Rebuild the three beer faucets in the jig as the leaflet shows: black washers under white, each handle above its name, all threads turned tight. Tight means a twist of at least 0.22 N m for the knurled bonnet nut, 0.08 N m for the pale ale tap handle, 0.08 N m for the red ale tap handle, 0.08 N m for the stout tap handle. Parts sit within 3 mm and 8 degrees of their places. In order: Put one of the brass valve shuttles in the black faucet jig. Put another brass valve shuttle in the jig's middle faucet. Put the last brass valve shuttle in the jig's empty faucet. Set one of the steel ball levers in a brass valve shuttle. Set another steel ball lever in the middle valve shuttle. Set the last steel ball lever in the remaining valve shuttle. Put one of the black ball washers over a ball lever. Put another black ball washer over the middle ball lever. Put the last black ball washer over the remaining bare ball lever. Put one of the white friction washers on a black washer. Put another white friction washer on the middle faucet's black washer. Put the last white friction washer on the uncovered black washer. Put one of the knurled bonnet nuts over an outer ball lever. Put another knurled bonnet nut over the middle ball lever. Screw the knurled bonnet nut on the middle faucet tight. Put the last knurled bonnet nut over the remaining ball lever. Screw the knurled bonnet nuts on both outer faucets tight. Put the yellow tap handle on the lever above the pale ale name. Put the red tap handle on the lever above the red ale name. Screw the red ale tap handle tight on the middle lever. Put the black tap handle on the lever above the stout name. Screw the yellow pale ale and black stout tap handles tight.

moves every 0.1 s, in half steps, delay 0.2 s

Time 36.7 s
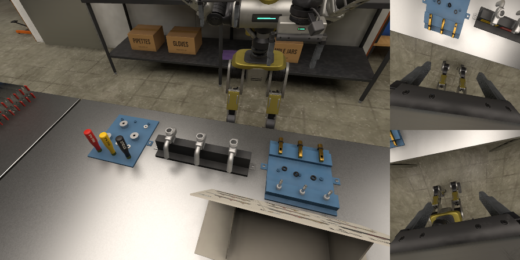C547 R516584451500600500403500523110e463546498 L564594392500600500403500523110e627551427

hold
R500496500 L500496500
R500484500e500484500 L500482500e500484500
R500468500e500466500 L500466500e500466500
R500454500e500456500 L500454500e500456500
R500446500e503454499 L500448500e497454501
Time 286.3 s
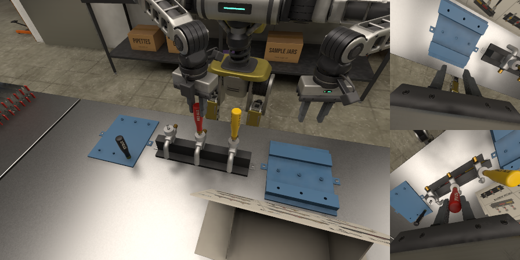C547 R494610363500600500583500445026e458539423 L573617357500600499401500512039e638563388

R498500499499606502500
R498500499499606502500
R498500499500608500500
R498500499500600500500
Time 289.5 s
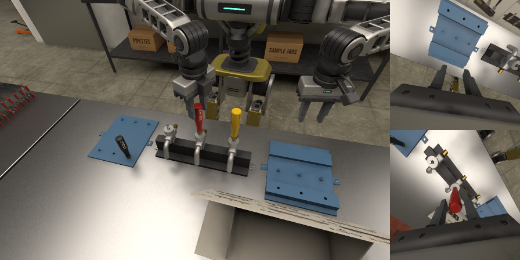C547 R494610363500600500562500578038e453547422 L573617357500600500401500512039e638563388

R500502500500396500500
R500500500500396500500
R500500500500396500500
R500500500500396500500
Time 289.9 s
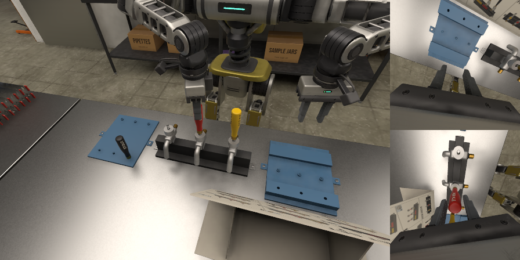C547 R494610363500600500488500599038e452549422 L573617357500600500401500512039e638563388

R500500500500396500500e501504498
R500500500500394500500
R500500500500394500500
R500500500500396500500
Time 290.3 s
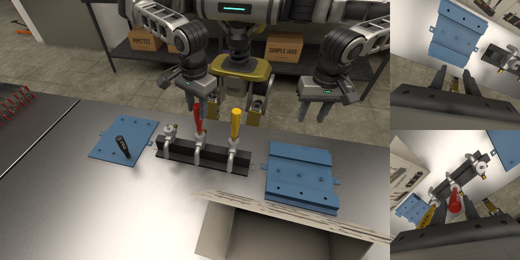C547 R494610363500600500428500569038e451552421 L573617357500600500401500512039e638563388

R500500500500402500500
R500500500500438500500
hold
hold
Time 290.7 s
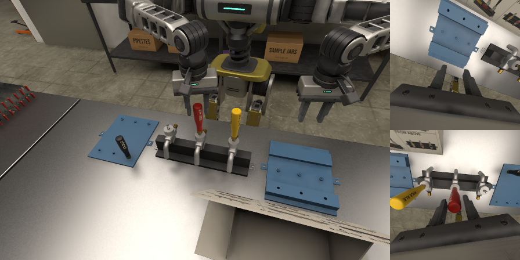C547 R494610363500600500400500498038e451554421 L573617357500600500401500512039e638563388

R500500500500500500462
hold
hold
hold
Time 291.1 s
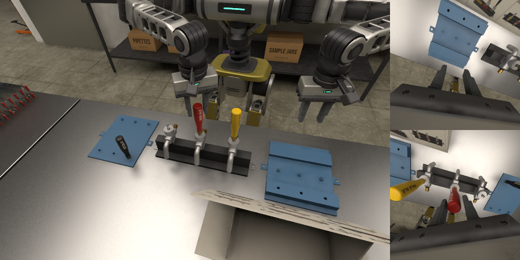C547 R494610363500600500402500480026e451555421 L573617357500600500401500512039e638563388

R500500500500508500500
R500500500500546500500
R498500499500586500500
R498500499500604500500e503484503
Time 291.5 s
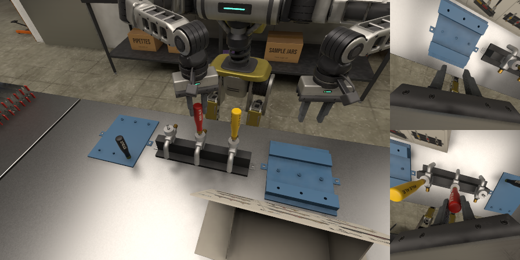C547 R494610363500600500401500487026e451554421 L573617357500600500401500512039e638563388

R498500499500608500500
R498500499500610500500
R498500499500610500500
R498500499500610500500
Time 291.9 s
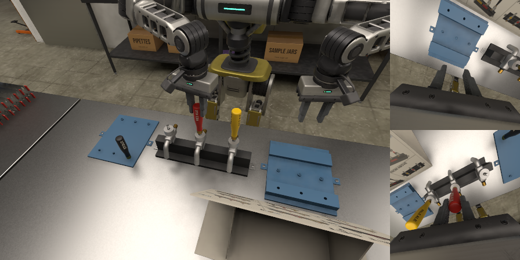C547 R494610363500600500420500560026e452552421 L573617357500600500401500512039e638563388

R498500499500608500500
R498500499500608500500
R498500499500610500500e508478502
R498500499500610500500
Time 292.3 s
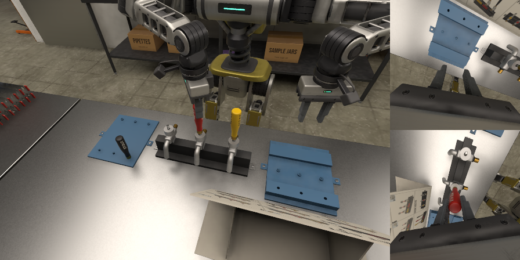C547 R494610363500600500488500599026e452550422 L573617357500600500401500512039e638563388

R498500499500608500500
R498498499500608500500
R498498499500610500500
R498498499500610500500
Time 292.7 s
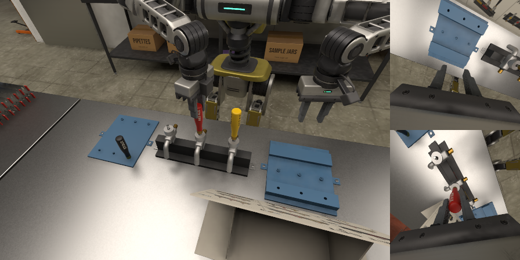C547 R494610363500600500565500576026e453546422 L573617357500600499401500512039e638563388

R500498500500608500500
R500498500500610500500
R498498499500610500500e513478504
R500498500500608500500
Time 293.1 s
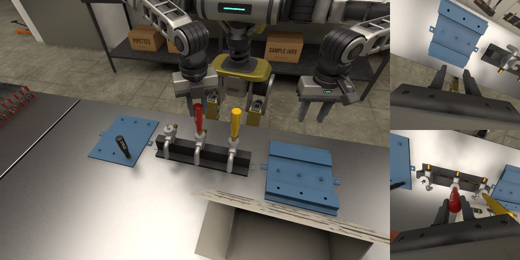C547 R494610363500600500600500505026e455543423 L573617357500600500401500512039e638563388

R500498500500608500500
R500498500500610500500
R500498500500610500500
R500498500500608500500
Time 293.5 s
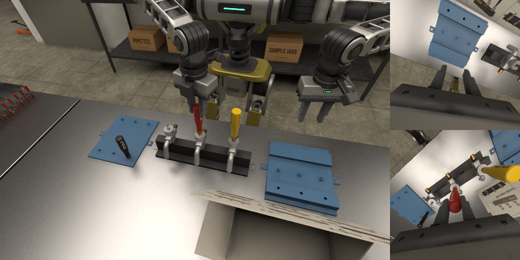C547 R494610363500600500579500438026e458539423 L573617357500600500401500512039e638563388

R500498500500608500500e522476505
R500498500500608500500
R500498500500608500500
R500498500500610500500
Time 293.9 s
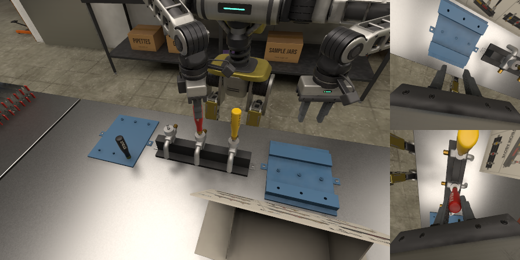C547 R494610363500600500498500400026e461535424 L573617357500600499401500512039e638563388

R500498500500602500500
R498498499500564500500
hold
hold
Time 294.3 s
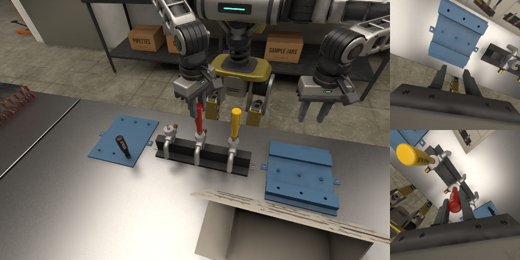C547 R494610363500600500430500429026e466531425 L573617357500600500401500512039e638563388

hold
R500498500500500500512
hold
R500498500
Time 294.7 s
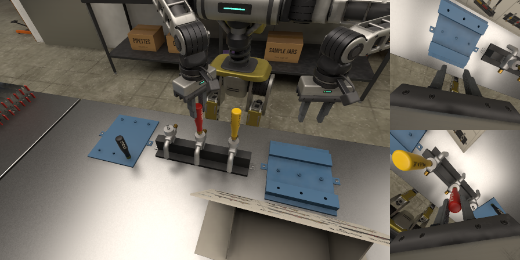C547 R494610363500600500427500431028e467531425 L573617357500600500401500512039e638563388

R500500500
R500500500500474500500
R500502500500430500500
R500502500500400500500
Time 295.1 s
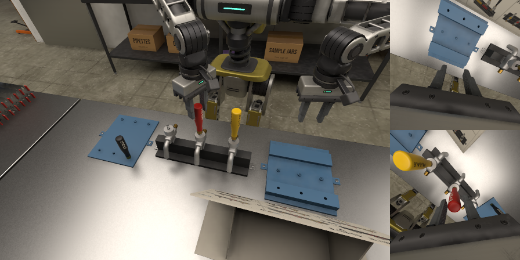C547 R494610363500600500429500430038e467530425 L573617357500600500401500512039e638563388

R499500502500390500500
R500500500500390500500
R500500500500390500500
R500502500500388500500
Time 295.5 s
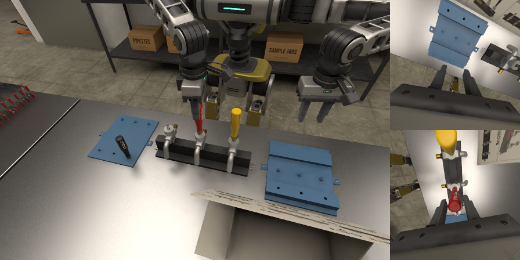C547 R494610363500600500494500400038e462534424 L573617357500600500401500512039e638563388

R500500500500388500500e485514500
R500500500500390500500
R502500501500390500500
R500500500500388500500
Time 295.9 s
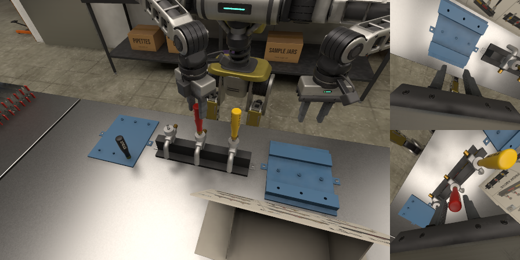C547 R494610363500600500570500429038e458538424 L573617357500600500401500512039e638563388

R500500500500388500500
R500500500500390500500
R500502500500390500500
R498500499500388500500e492512500
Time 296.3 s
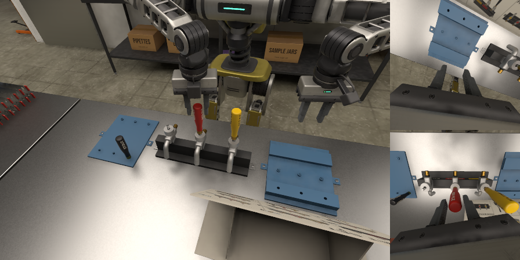C547 R494610363500600500600500504038e456542423 L573617357500600500401500512039e638563388

R500500500500388500500
R500500500500390500500
R500500500500390500500
R500500500501388498500
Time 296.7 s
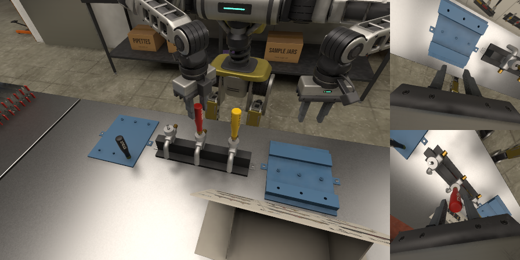C547 R494610363500600500564500577038e454546422 L573617357500600500401500512039e638563388

R500500500500388500500
R500502500500390500500e498506499
R502500501500390500500
R500500500500388500500
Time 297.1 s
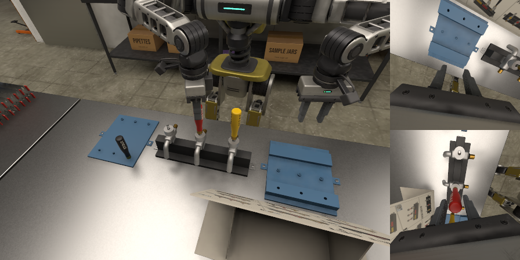C547 R494610363500600500496500600038e452550422 L573617357500600500401500512039e638563388

R500500500500388500500
R500500500500390500500
R500500500500390500500
R500500500500414500500
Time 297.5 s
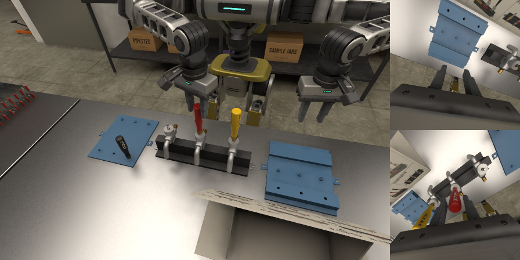C547 R494610363500600500417500556038e451552421 L573617357500600500401500512039e638563388

R500500500500458500500
hold
hold
R500500500500500500462
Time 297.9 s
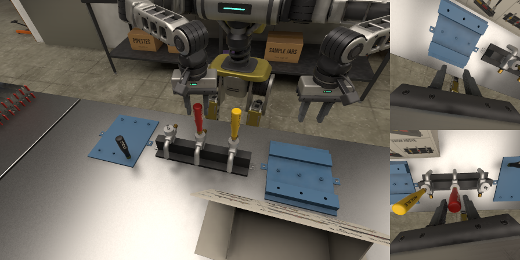C547 R494610363500600500401500510038e451554421 L573617357500600500401500512039e638563388

hold
hold
hold
R498500499500526500500
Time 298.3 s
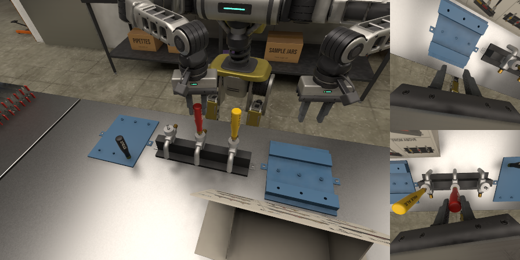C547 R494610363500600500400500510026e451554421 L573617357500600500401500512039e638563388

R500500500500570500500
R500500500500600500500e504486501
R500500500500610500500
R500500500500612500500
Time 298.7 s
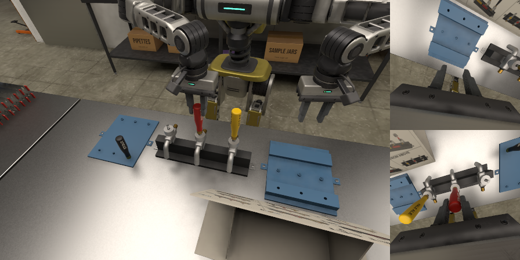C547 R494610363500600500409500543026e451554421 L573617357500600500401500512039e638563388

R498500499500612500500
R498500499500612500500
R500500500500612500500e508482500
R500500500500612500500
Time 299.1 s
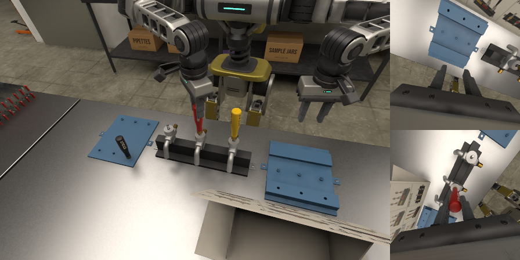C547 R494610363500600500471500596026e452551422 L573617357500600500401500512039e638563388

R500500500500612500500
R498500499500610500500
R498500499500610500500
R500500500500612500500e510480503
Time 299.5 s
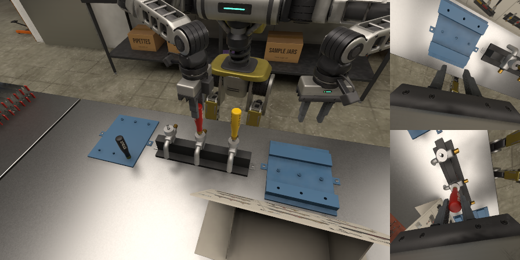C547 R494610363500600500552500586026e453548422 L573617357500600500401500512039e638563388

R500500500500612500500
R500500500500612500500
R498498499500612500500
R498498499500612500500
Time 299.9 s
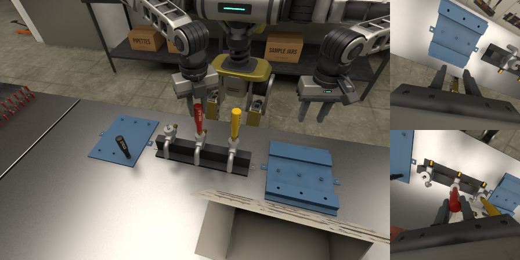C547 R494610363500600500598500519026e455544423 L573617357500600500401500512039e638563388

R500498500500612500500
R500498500500612500500e517476505
R498498499500610500500
R498498499500610500500
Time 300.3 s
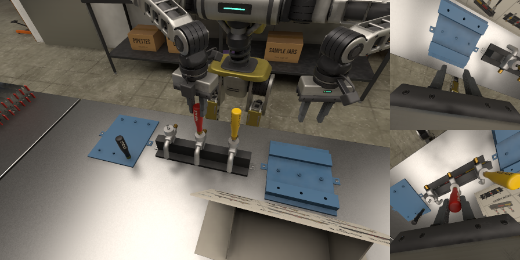C547 R494610363500600500580500440026e457541423 L573617357500600500401500512039e638563388

R498498499500612500500
R498498499500612500500
R500498500500612500500
R500498500500612500500
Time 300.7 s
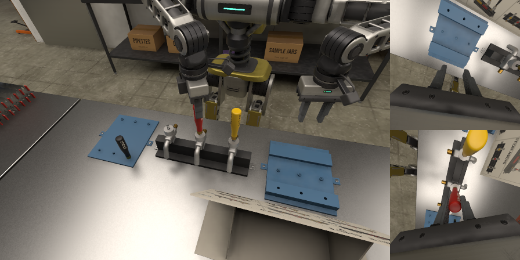C547 R494610363500600500509500400026e460536424 L573617357500600500401500512039e638563388

R498498499500612500500
R498498499500586500500
R498498499500542500500
hold
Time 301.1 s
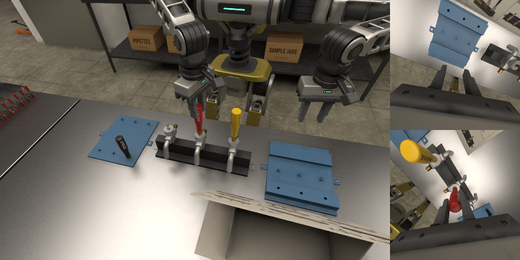C547 R494610363500600500433500425026e465532425 L573617357500600500401500512039e638563388

hold
R498498499499500502512
hold
R500498500500498500500
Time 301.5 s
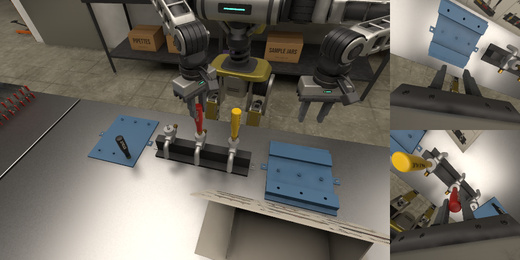C547 R494610363500600500426500433026e466531425 L573617357500600500401500512039e638563388

hold
R502500501500492500500
R500500500500456500500
R499502502500418500500e484510497
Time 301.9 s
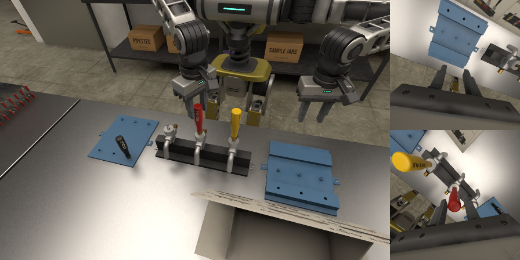C547 R494610363500600500426500432038e466531425 L573617357500600500401500512039e638563388

R498502499500400500500
R500500500500396500500
R500500500500396500500
R500500500500396500500
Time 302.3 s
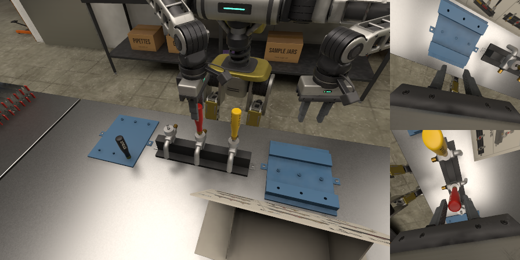C547 R494610363500600500478500403038e463533425 L573617357500600499401500512039e638563388

R500500500500396500500
R500500500500396500500
R500500500500396500500
R500500500500396500500
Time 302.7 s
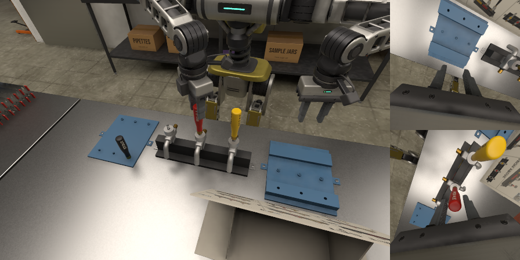C547 R494610363500600500553500415038e459538424 L573617357500600500401500512039e638563388

R500500500500398500500e492512498
R502502501500398500500
R500500500500396500500
R500500500500396500500
